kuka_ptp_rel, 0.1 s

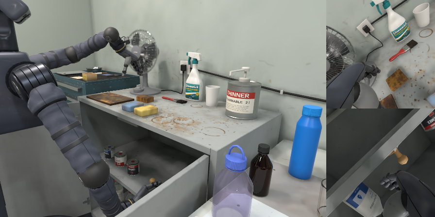R joints 17 34 -85 52 98 79 -118, 472 -381 549, 69 -70 16, 71 70 -3, 84, tips 15 -3 124, 21 96 125, 4 96 125, -13 96 121, -27 96 107. L joints 100 11 -75 86 63 -97 70, 577 -32 1057, 0 0 -100, -100 0 0, 96, tips 15 12 123, 21 -106 124, 4 -106 125, -13 -107 122, -28 -104 102. Torso joints 590. Camera -106 -975 1202, 67 69 -28, 72 -69 0

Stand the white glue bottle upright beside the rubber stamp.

R: PTP_REL {A1 -1.04, A2 0.11, A3 0.15, A4 2.02, A5 -0.20, A6 1.05, A7 -1.72}
R: GRIP(83.8)
